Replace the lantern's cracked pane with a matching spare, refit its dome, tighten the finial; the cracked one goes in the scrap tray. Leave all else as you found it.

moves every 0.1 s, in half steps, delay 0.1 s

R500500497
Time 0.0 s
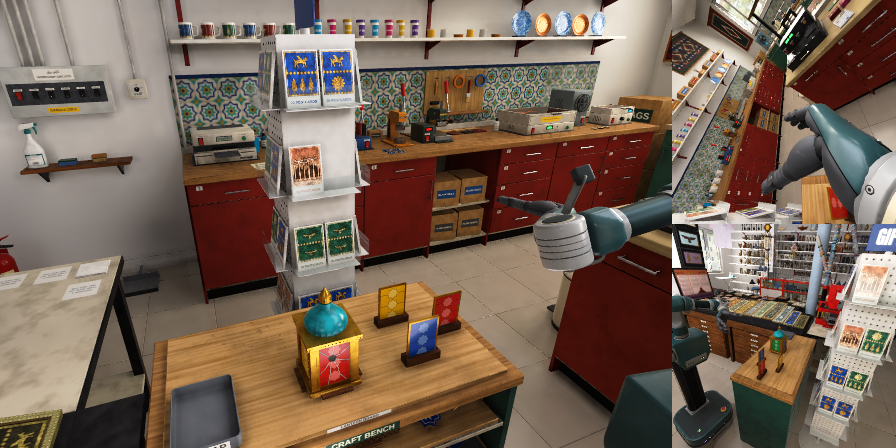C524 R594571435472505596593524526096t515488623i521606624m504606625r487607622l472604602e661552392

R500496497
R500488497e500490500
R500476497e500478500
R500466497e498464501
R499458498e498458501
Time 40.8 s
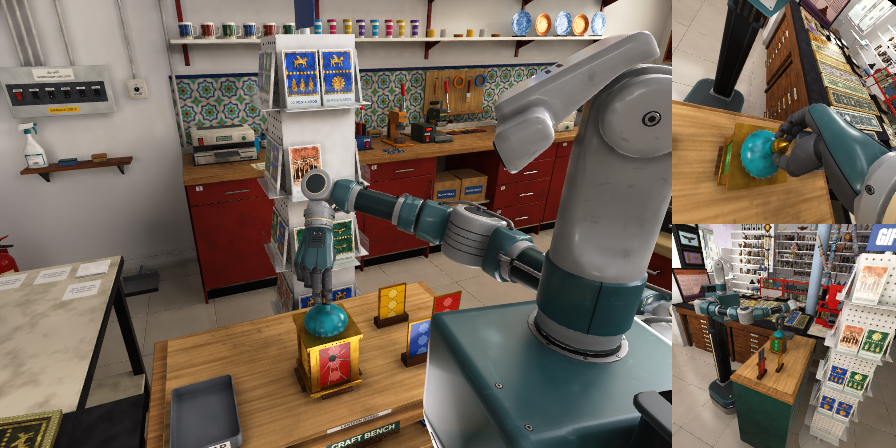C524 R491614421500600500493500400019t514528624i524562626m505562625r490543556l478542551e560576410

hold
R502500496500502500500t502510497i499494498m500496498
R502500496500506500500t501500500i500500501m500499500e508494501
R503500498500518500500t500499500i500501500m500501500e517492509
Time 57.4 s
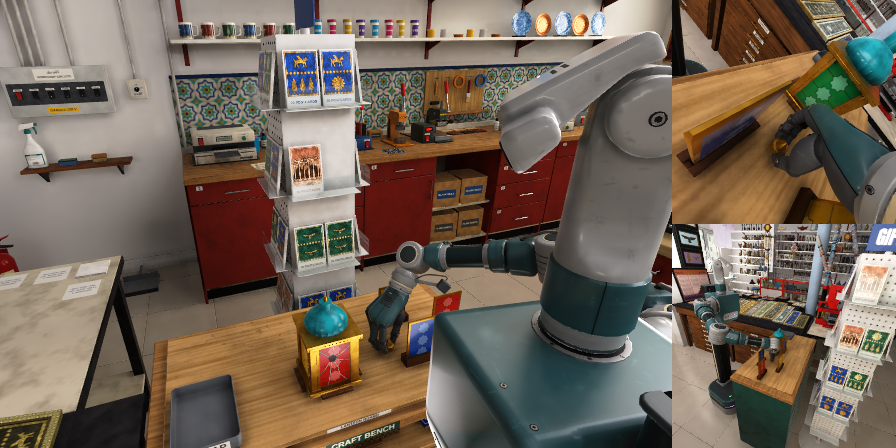C524 R527664440499600500426499433020t514527624i524563626m506561625r490543556l478542551e607592415

Rt501504499i500497499m500499499
Rt500499500i500501500m500501500
Rt500499500i500501500
Rt500498500i500502500m500502500
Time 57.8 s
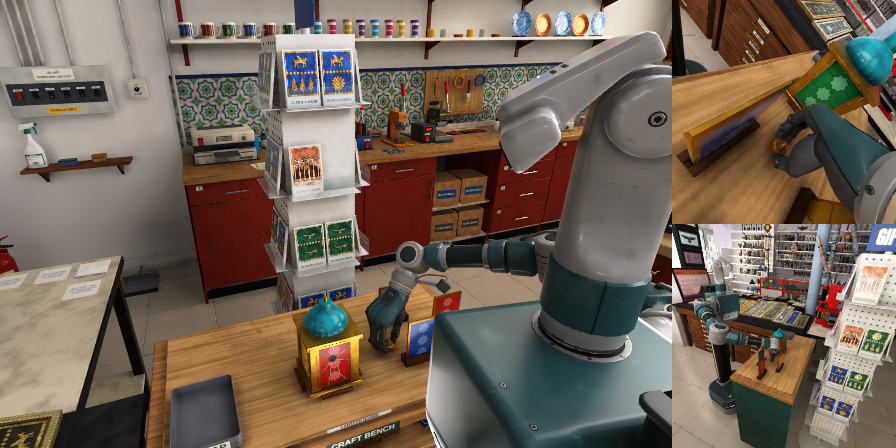C524 R527664440499600500426500433023t514525625i525564626m506562625r490543556l478542551e607592415

Rt500498500i500502500m500503500
R499494498t500495500i500507500m500508500r500499501l500499501
R499478498t501493500i499510500m500511500r500499502
R499456498502502499500t501496500i499508499r500498506l500499504
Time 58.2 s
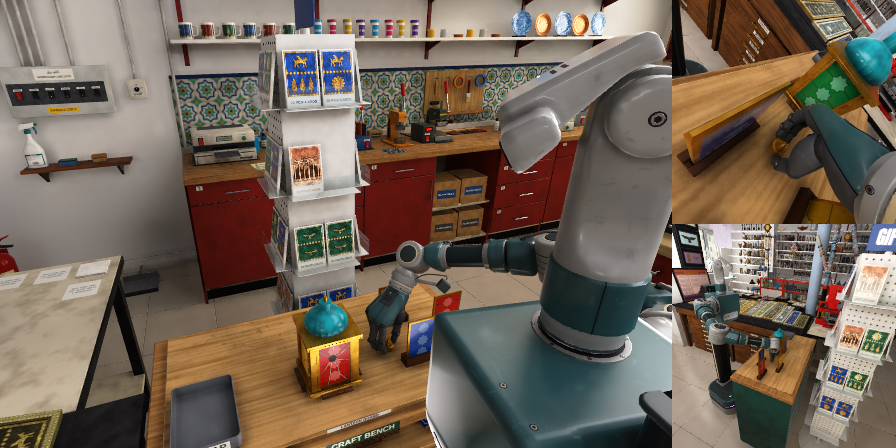C524 R527663440500600500426500433031t514522625i524569626m506567625r490543556l478541551e608592415

R499432496503510500500r500499504l500499504e520458502
R499416496505520503500r500498507l501499506e537448499
R498412494508530507500r500499505l501499504e551448493
R497420492509534508500l501499504e553454489
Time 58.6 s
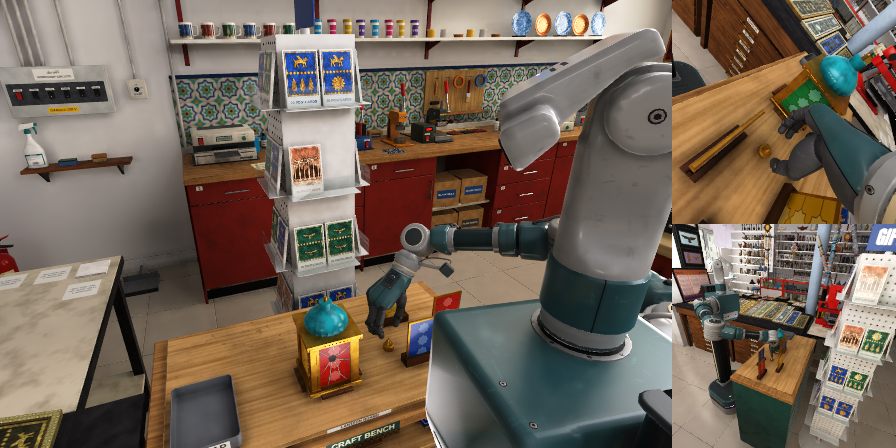C524 R527649440498600503420500441040t515519624i524575625m506574625r490540563l478540556e612584415

R495426494510536510500i500499500r500500502l500500502e550454486
R494432492511536511500e545458485
R491436492510536513500e540456484
R490440490508536514500
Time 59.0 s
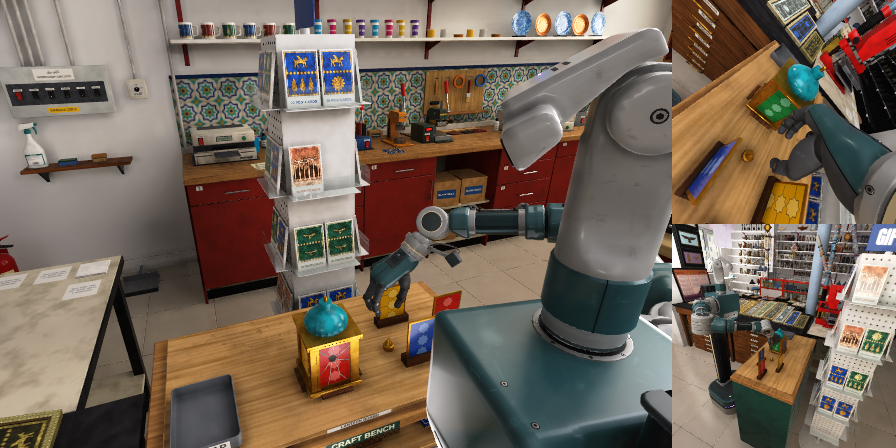C524 R526634439493599511407498463040t515519624i524574625m506574625r490540566l478539559e623574413

R490440490508536514500
R489442489507536515500
R486442488504536515500
R486444488503538513500e508434481
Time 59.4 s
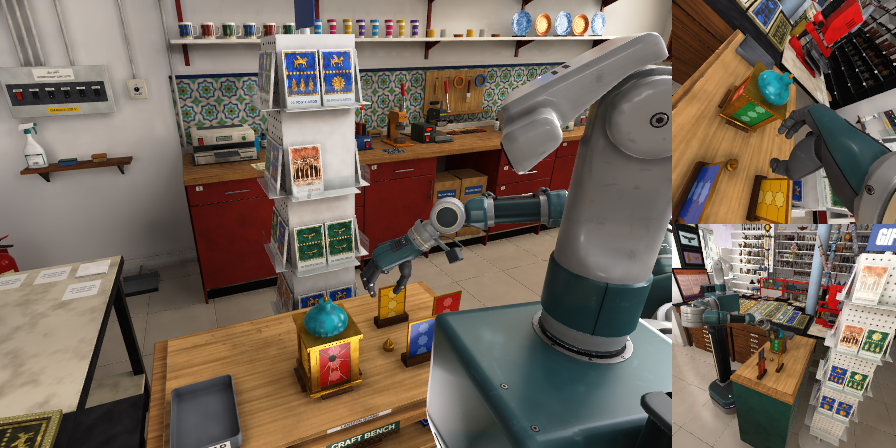C524 R524622438487597519401489487040t515519624i524574625m506574625r490540566l478539559e630564409

R483446488500538513500e500426480
R479446486498538514500
R476448486494538512500
R475448484493538511500
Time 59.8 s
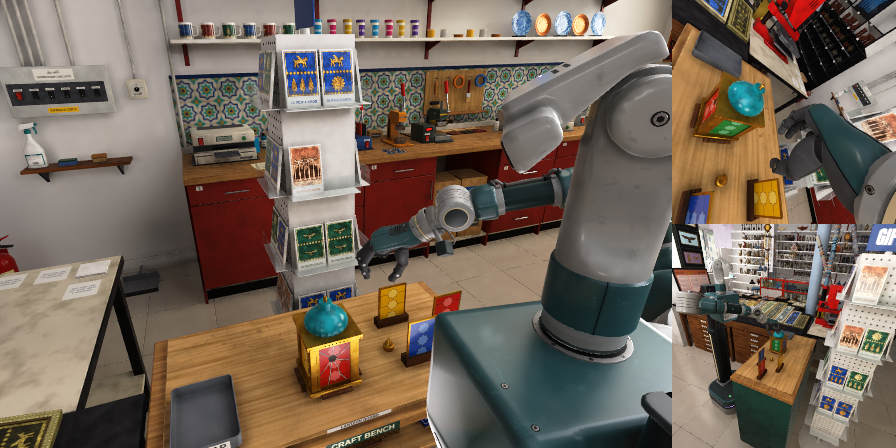C524 R521611436483596523403480514040t515519624i524574625m506574625r490540566l478539559e630550405

R471452482491538507500
R468454482488538507500
R461456480487538505500
R460460478485538504500
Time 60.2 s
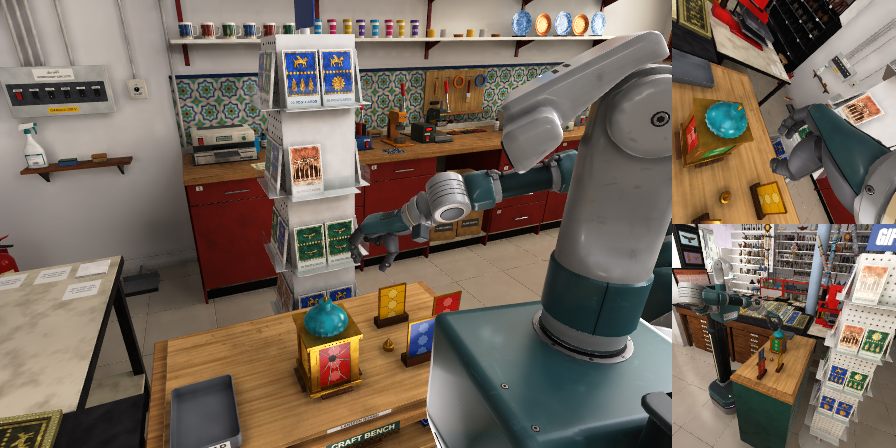C524 R515601433484597520411477540040t515519624i524574625m506574625r490540566l478539559e625541403

R453466476484538502500
R452474474483538498500e430462499
R447488471483536495500e419462497
R444498470483536495500e414470497
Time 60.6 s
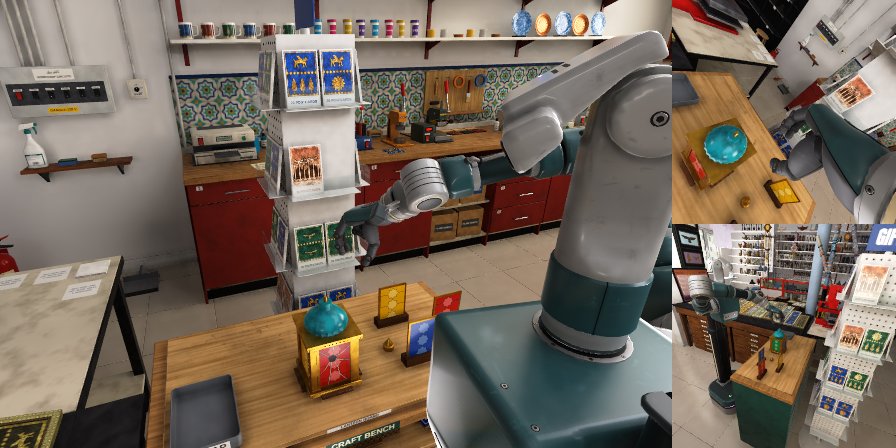C524 R506595428488599513426483565040t515519624i524574625m506574625r490540566l478539559e614535403

R444516470485536494500e409482498
R449532474487536493500e405490498
R456552476488536491500e406502500
R465568482488536491500e413514502
